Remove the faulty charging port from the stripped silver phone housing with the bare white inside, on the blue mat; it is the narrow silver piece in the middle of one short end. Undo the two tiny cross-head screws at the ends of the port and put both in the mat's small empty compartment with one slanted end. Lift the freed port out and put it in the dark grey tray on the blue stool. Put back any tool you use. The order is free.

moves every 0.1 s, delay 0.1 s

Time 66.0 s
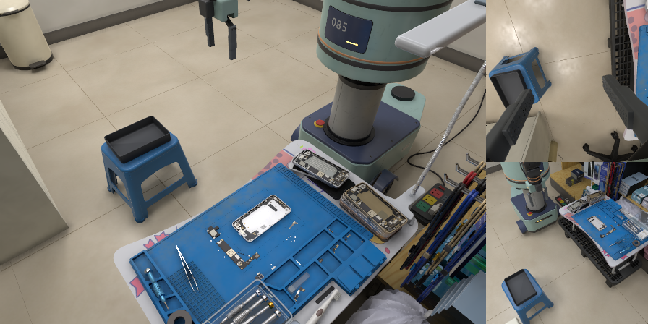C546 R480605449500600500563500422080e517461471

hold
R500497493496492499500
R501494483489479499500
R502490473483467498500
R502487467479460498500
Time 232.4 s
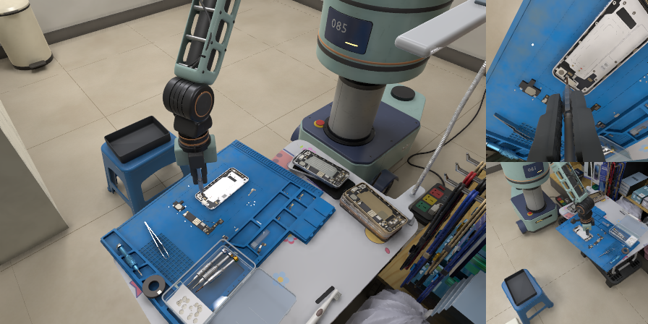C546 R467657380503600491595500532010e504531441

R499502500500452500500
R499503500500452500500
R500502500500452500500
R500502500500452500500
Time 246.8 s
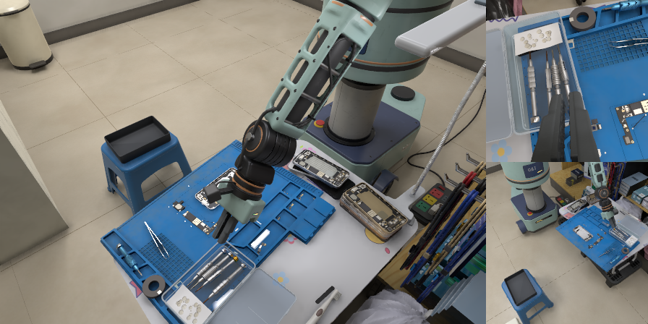C546 R477655341459582461431499572005e542529406

R490504548517498482500e407490568
R487504549517499482500e422505566
R487509553517499482500
R486512556517499481500
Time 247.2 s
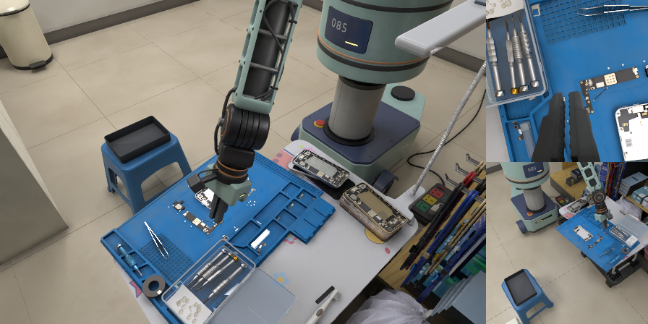C546 R475657357477595478430499571005e517528425

R485516557517499482500
R486521553515500484500
R487523546512500487500
R490522536509500490500
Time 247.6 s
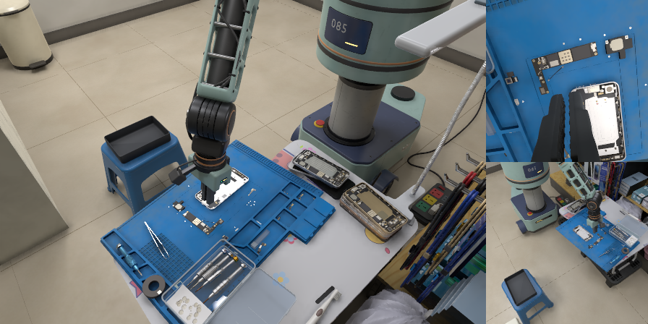C546 R471662372492599493429500570005e508537437

R492518526507500493500
R495512516
hold
R499502504
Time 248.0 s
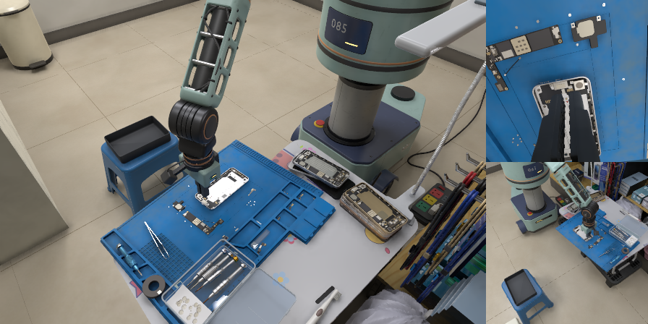C546 R469667380500600500429500570005e507544439

hold
hold
hold
R500504499
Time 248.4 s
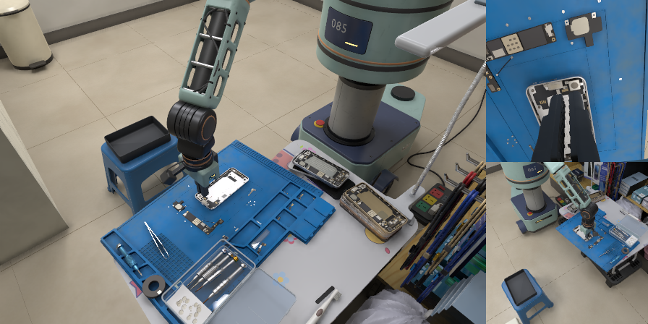C546 R468667380500600500429500570005e507544440

R500508499
R500511499
R500511500
R500509500
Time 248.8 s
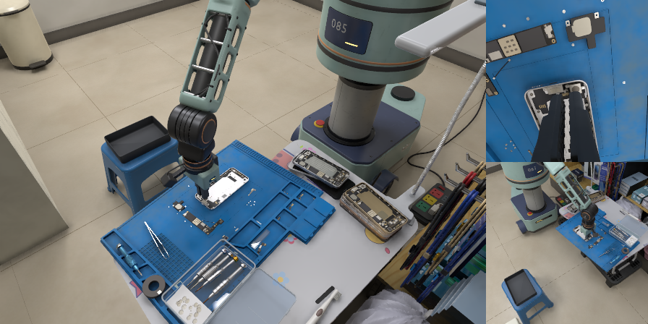C546 R468670380500600500429500570005e508548439

R500507500
R500506500
R500505500
hold
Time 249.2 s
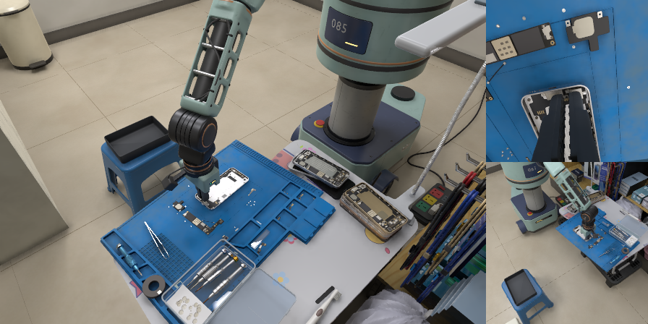C546 R468672380500600500429500570005e508550439

hold
hold
R500504500500500500495
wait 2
R500504501
hold
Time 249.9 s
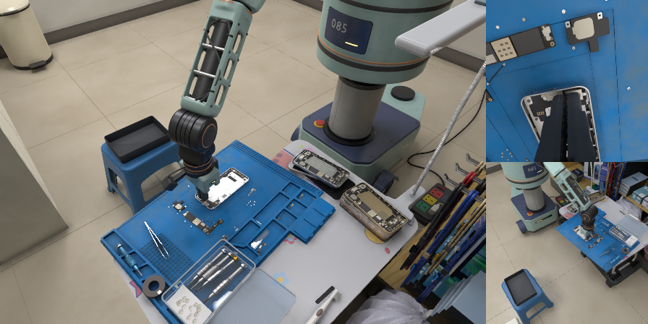C546 R468672380500600500429500570001e509550439

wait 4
R501502501
R501500501
R501498501
R501496501
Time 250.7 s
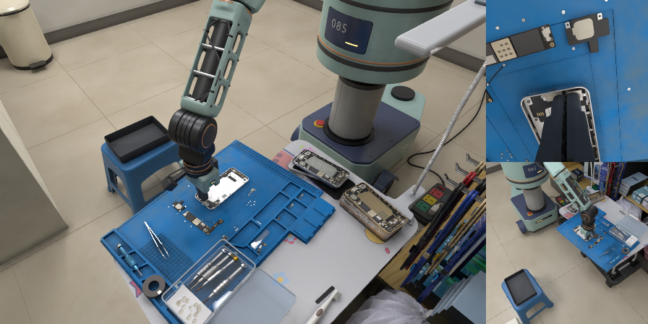C546 R468672380500600500429500570001e508550439

R500492501
R499489500
R499490500
hold
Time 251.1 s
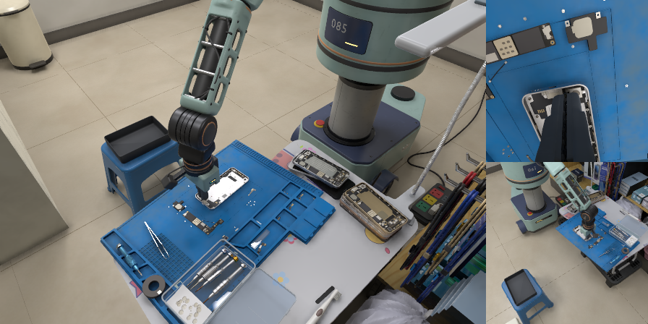C546 R468670380500600500429500570001e508547439

hold
hold
hold
hold
hold
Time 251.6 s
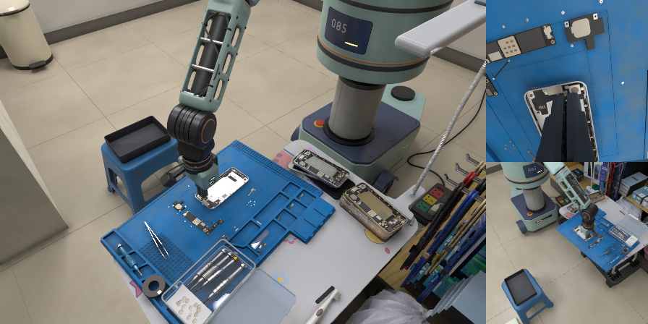C546 R468669380500600500429500570001e507547439

R503495497500506500500
R507491494500514500500
R513487489500526500500
R518486485500535500500
R523489482500541500500
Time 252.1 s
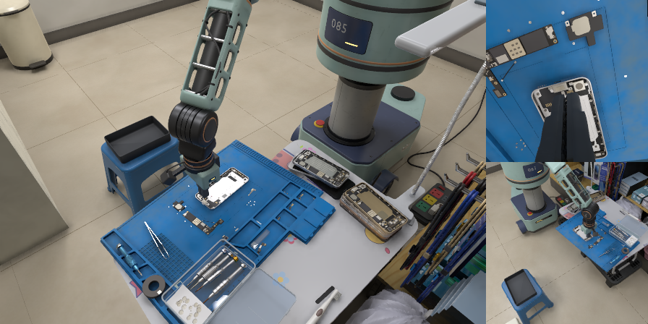C546 R470667378500600500441500581001e508543437

R526493479500544500500
R528497479500545500500
R530498477500546500500
R531499477500546500500
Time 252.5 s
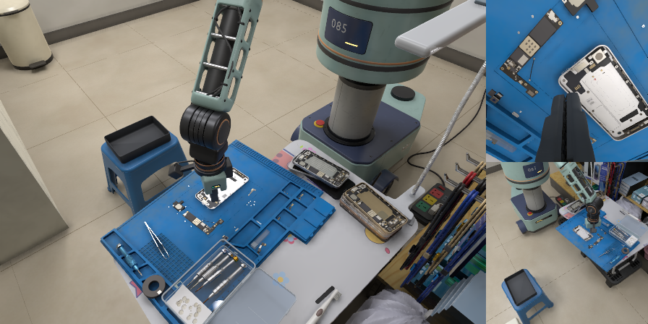C546 R478665372500600500482500598001e513539430

R532499476500546500500
R533499475500546500500
R533499475500545500500
R531503476500541500500
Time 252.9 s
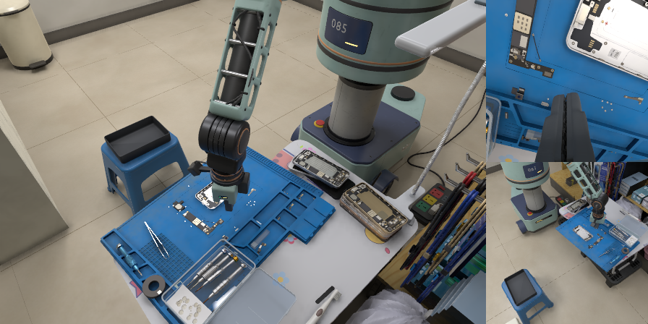C546 R487664365500600500530500595001e520537422

R527508478500536500500
R522513482500528500500
R516515486500521500500
R510511491499513500500
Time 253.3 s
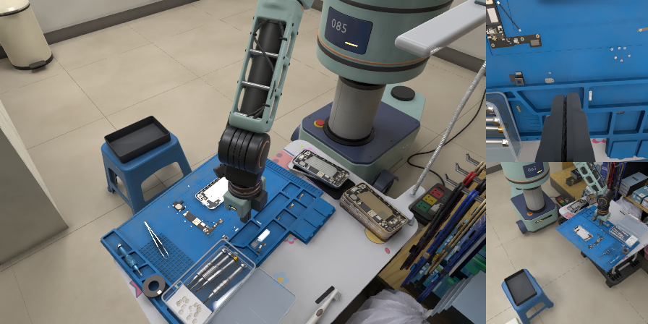C546 R496667358500600500564499576001e527541417

hold
R502502498
R501501500500501500500
hold
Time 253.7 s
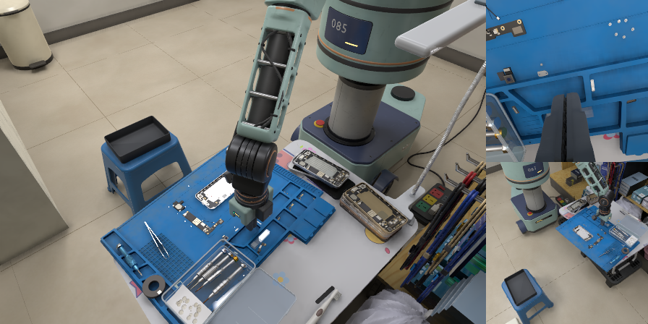C546 R497669356500600500569500573001e528543416

hold
R500503501
R499507501
R499509501
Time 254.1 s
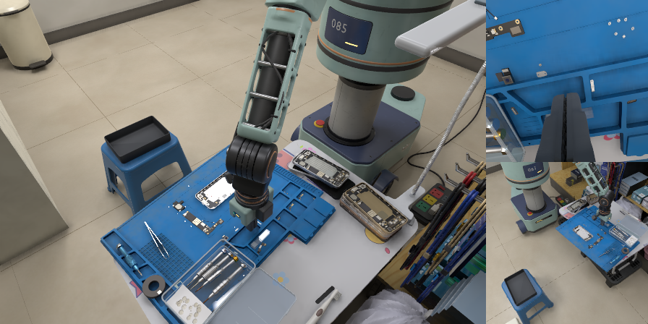C546 R497670357500600500569500572001e528544417

R499508500
R499505499
R500504500
hold
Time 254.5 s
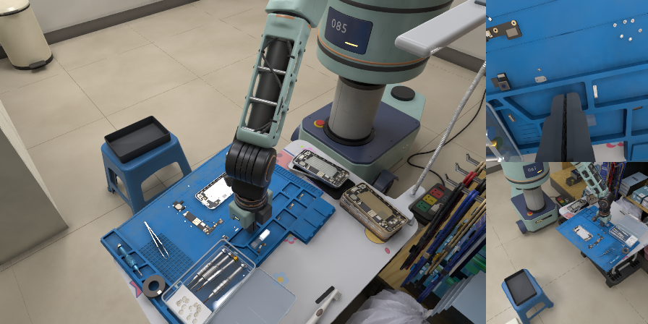C546 R497672357500600500569500572001e529547417

R500501500500500500510
R500500500
hold
hold
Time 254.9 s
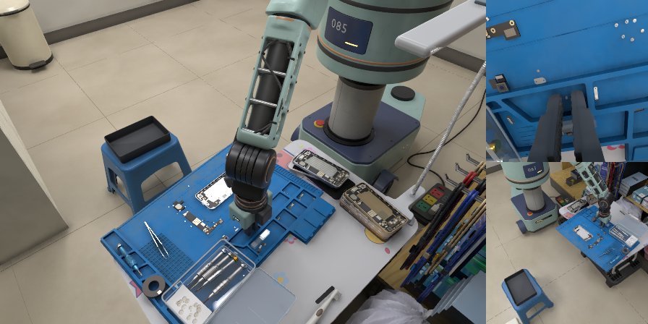C546 R497672357500600500569500572016e529546417

hold
R501502500500500500492
hold
hold
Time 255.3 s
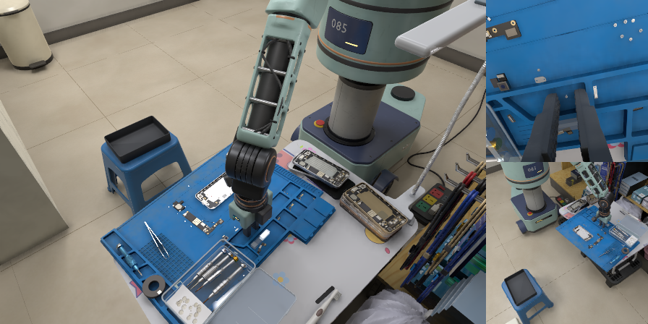C546 R497672357500600500569500572016e529547417

hold
hold
R500500500
hold
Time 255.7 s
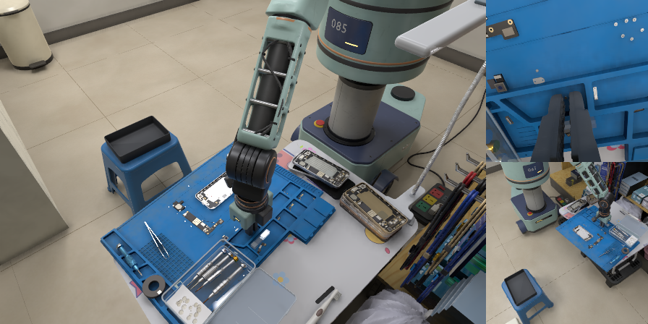C546 R497673357500600500569500572006e529547417

hold
hold
hold
R500498500
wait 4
R500497501
R500493501
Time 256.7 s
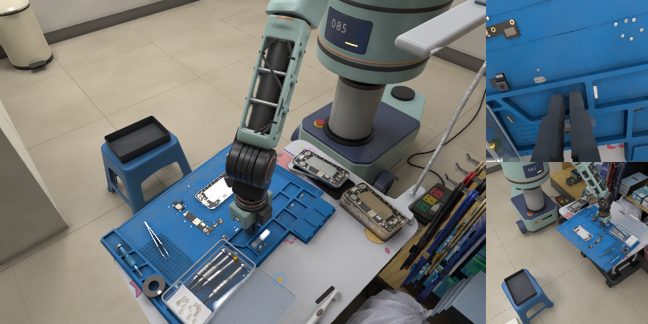C546 R497673357500600500569500572006e529547417

R500485501
R500479500
R500481500
hold
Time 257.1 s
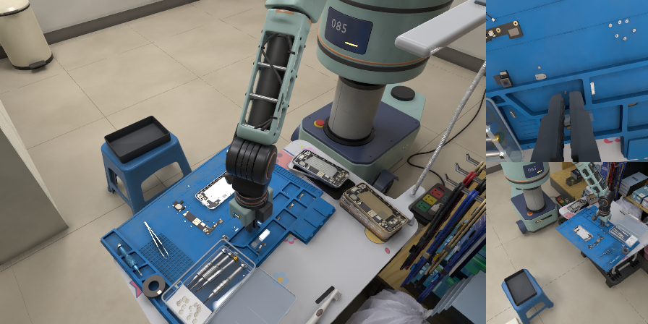C546 R497668357500600500569500572006e528541416

hold
hold
hold
R494495504500491500500
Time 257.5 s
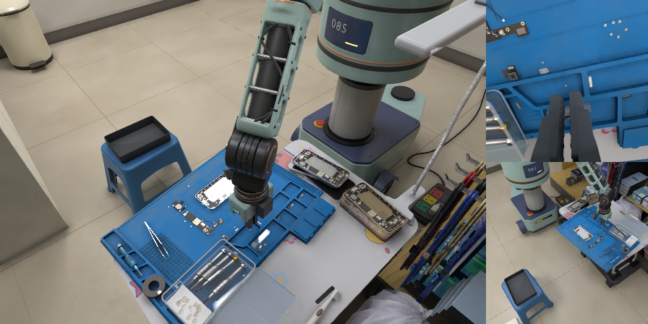C546 R497666357500600500569500572006e527540416

R488492508500481500500
R480490514500467500500
R475492517500458500500
R473495519500451500500
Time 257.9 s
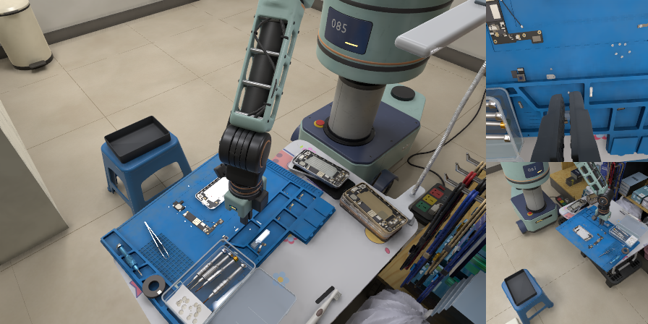C546 R491664361500600500542500591006e523538420

R471497520500449500500
R471499520500448500500
R471501520500447500500
R472502521500447500500
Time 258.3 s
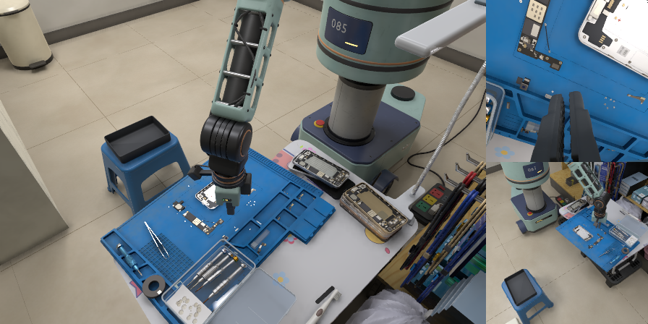C546 R484664366500600500496500600006e516539427

R472503521500448500500
R474505521501453501500
R476507520502458502500
R480510517503466502500
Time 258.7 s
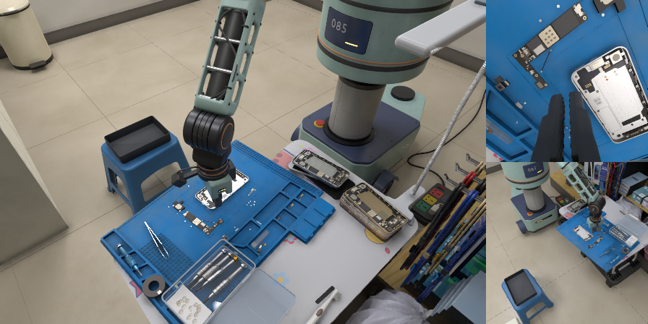C546 R476665372499600501447499585006e511542433

R485511514503474502500
R490508510503484502500
hold
hold
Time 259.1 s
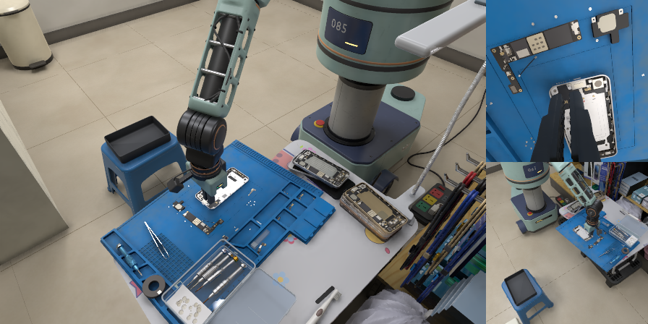C546 R472668376497600504429495571006e511545434

hold
R500500500
hold
R500501500
R499503500
R499507500
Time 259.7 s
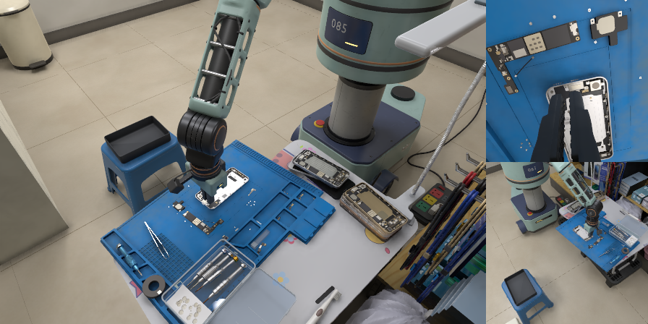C546 R472668376496600504429495570006e511546434

R499508500
R500509500
R500507500
R500506500
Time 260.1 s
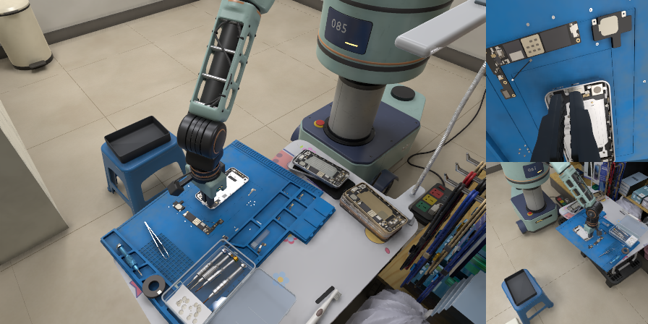C546 R471671376497600504429495570006e512549434

R500505500
R500503500
R500503500
hold
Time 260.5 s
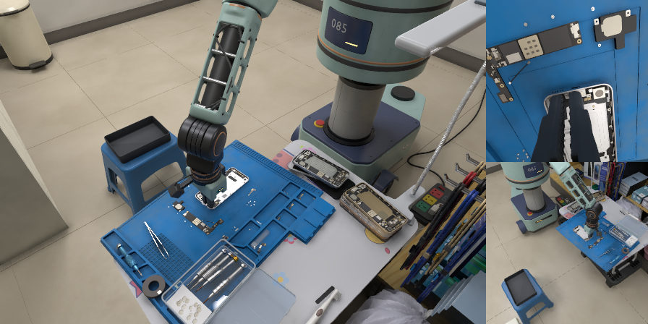C546 R471672376496600504429495570005e512550434

hold
hold
R500503500499500500495
R501504501
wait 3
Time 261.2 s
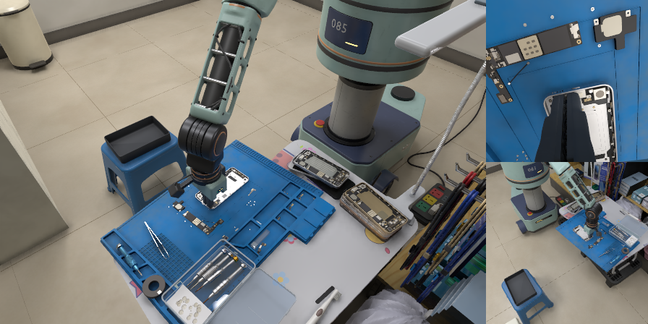C546 R471672376496600503429495571001e512550434

hold
R501503501
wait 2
R501501501
R501499501
R501497501
R501495501
R501492501
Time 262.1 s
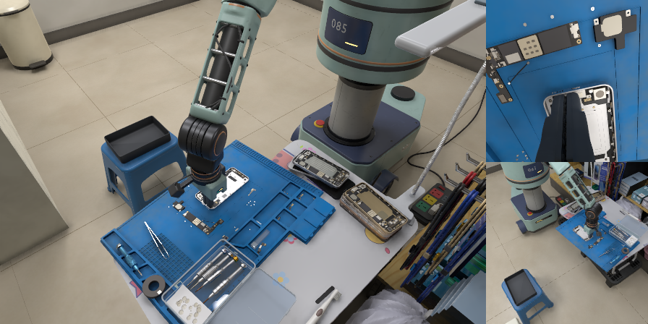C546 R472672376496600503429495570001e512549434

R500489500
R500491500
hold
hold
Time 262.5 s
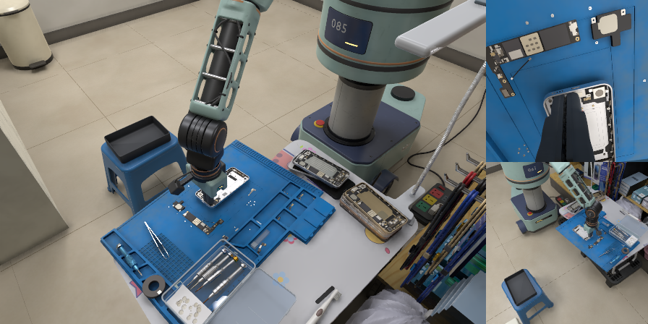C546 R472669376496600503429495570001e511546434

R500498500
hold
hold
R500502500
R500505500
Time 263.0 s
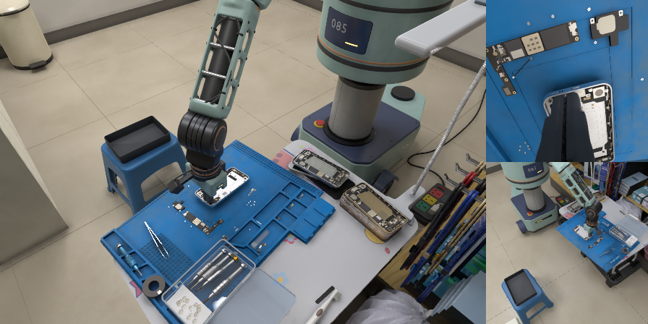C546 R471669376496600503429495571001e511546434

R500507500
R500507500
R500505500
R500504500
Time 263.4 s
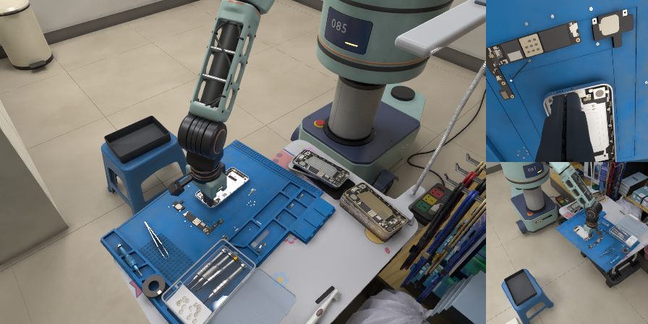C546 R471671376497600503429495571001e512549434

R501503500
R501502500500500500510
hold
R500500501
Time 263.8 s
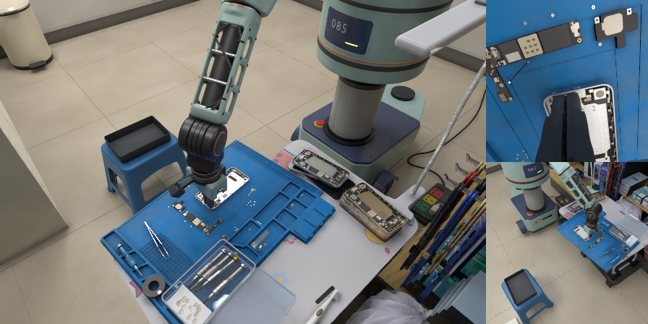C546 R472672376497600503429495571001e512550434

hold
R499500501500499500503
R501502501
R501500502
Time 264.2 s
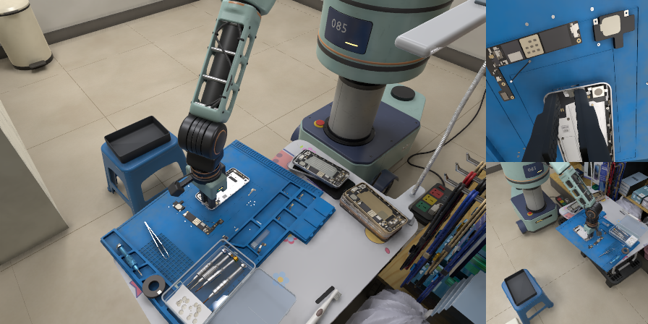C546 R471671376496600503429495570015e512549434

R501498502
R501497502
hold
R500497500
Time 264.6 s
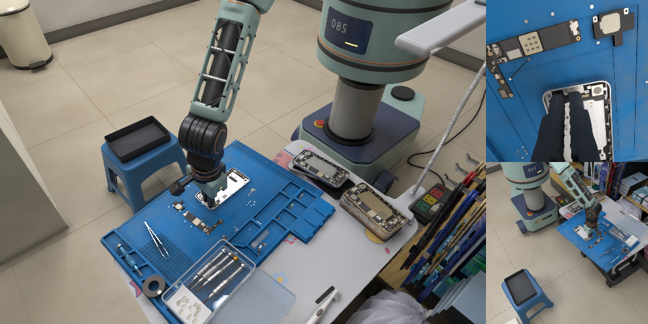C546 R472671376497600503429495570006e511548434

hold
hold
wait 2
R500500499500505500500
R500501498500510500500
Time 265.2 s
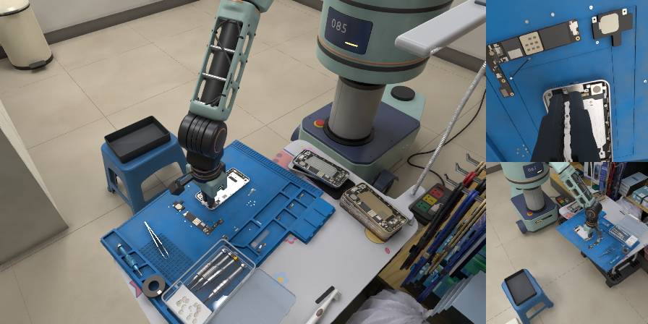C546 R472670376497600503429496570006e511548434

R500503498500511500500
R500504499500508500500
R500504499500505500500
R501504500500503500500
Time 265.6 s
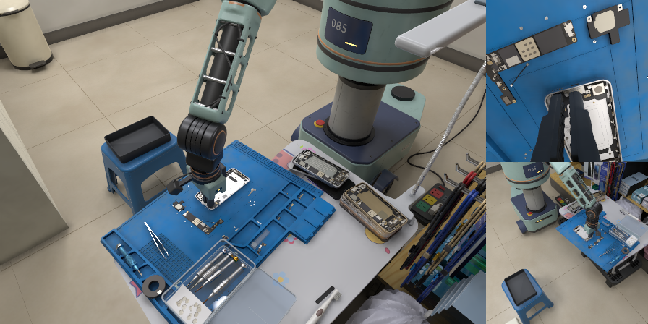C546 R472672376497600503436495577006e512550434

hold
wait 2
R500501500500500500495
hold
hold
